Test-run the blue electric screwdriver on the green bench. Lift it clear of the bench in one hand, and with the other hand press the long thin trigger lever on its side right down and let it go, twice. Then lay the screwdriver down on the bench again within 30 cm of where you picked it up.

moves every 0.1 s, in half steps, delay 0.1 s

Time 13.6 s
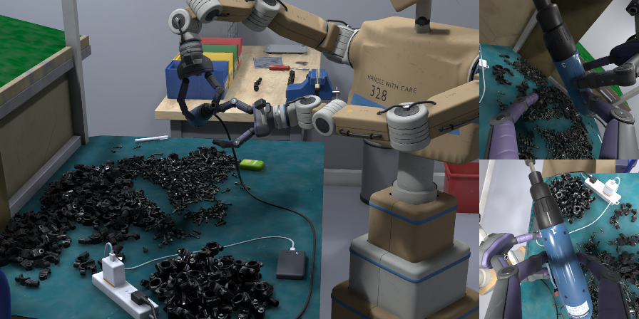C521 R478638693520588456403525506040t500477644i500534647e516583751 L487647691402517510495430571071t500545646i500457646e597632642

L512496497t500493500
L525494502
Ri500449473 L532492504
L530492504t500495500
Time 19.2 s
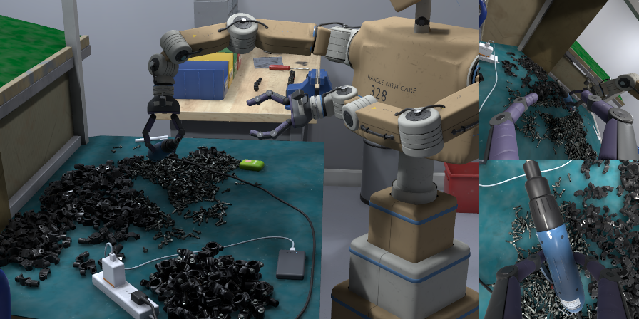C521 R445681742499592460400497497039t500473646i500529646e504606779 L510643696402518508493430571070t500544646i500457646e602632632

R483578529526498518500
R496570509527500516500
R504566499524500514500
R507560496522500511500
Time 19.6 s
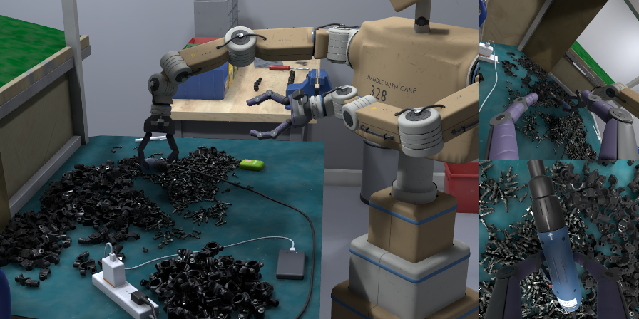C521 R440698750490596473401488494038t500473646i500528646e504615777 L510643696402518508493430571070t500544646i500457646e602632632

R505552497515500509500
R506542498512500505500t500530488i500456477
R506530500507500504500
R506518498505500503500
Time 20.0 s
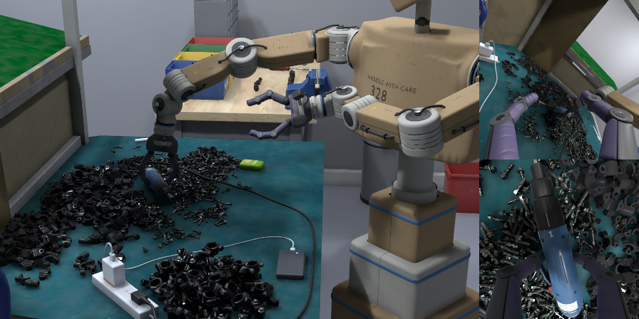C521 R440711750484598485402483492038t500473646i500528646e504622772 L510643696402518508493430571070t500544646i500457646e602632632

R506506500
R508498500501500502500
hold
hold
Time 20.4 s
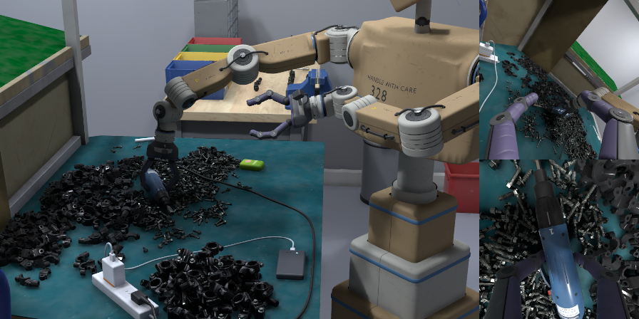C521 R440714749483598487402482492038t500473646i500528646e505625769 L510643696402518508493430571070t500544646i500457646e602632633

R507492502
hold
hold
hold
